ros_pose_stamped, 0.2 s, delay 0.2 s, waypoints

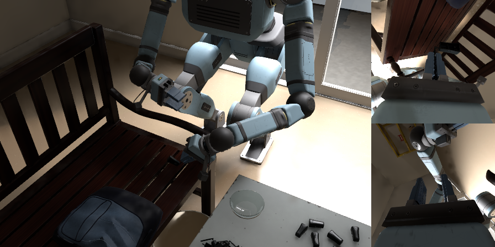R 592 96 358, 8 96 -27, -12 -26 -96, 36. L 686 177 216, 9 -72 -69, 37 -62 70, 3. Camera 1482 714 1131, -65 -43 -63, -53 85 -4
right_pose: {position: {x: 0.5921, y: 0.0962, z: 0.3577}, orientation: {x: -0.794, y: 0.071, z: 0.003, w: 0.604}}
right_gripper: {position: 0.0356}
left_pose: {position: {x: 0.6860, y: 0.1774, z: 0.2158}, orientation: {x: 0.898, y: 0.190, z: -0.032, w: 0.395}}
left_gripper: {position: 0.0029}

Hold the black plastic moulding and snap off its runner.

right_pose: {position: {x: 0.6233, y: 0.1354, z: 0.3359}, orientation: {x: -0.770, y: 0.186, z: 0.117, w: 0.599}}
left_pose: {position: {x: 0.6727, y: 0.2160, z: 0.2458}, orientation: {x: 0.874, y: -0.108, z: 0.082, w: 0.466}}
left_gripper: {position: 0.0000}
